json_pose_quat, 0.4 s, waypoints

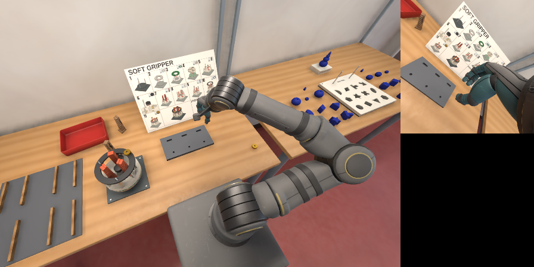R 377 -36 215, 0 1 -100, 100 -2 0, 31, tips 13 17 104, 20 61 105, 5 61 105. Base. Camera 7 130 662, 55 -22 -80, -38 -93 0
{"arm": {"position": [0.377, -0.036, 0.215], "rotation": [0.002, -0.715, -0.699, -0.003], "gripper": 0.031, "thumb": [0.013, 0.017, 0.104], "index": [0.020, 0.061, 0.105], "middle": [0.005, 0.061, 0.105]}, "base": [0.000, 0.000, 0.000]}

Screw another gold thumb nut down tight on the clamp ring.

{"arm": {"position": [0.325, -0.186, 0.160], "rotation": [0.000, -0.571, -0.821, 0.001], "index": [0.019, 0.061, 0.105]}}
